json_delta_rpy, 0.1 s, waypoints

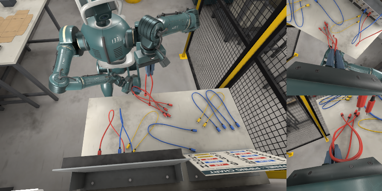R 270 174 45, 17 80 -57, 98 -20 0, 5. L 406 228 403, 2 0 -100, 29 -96 0, 5. Base. Camera 794 185 887, -49 1 -87, 7 100 -2

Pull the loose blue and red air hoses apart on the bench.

{"right": {"position": {"x": -0.2, "y": -0.2, "z": -0.1}, "rotation": {"roll": -0.1, "pitch": 0.2, "yaw": -0.7}, "grip": 0.00}, "left": {"position": {"x": -0.9, "y": 0.1, "z": -0.8}, "grip": 0.00}, "base": {"forward": 0.6, "left": -0.2, "turn_left": 0.0}}
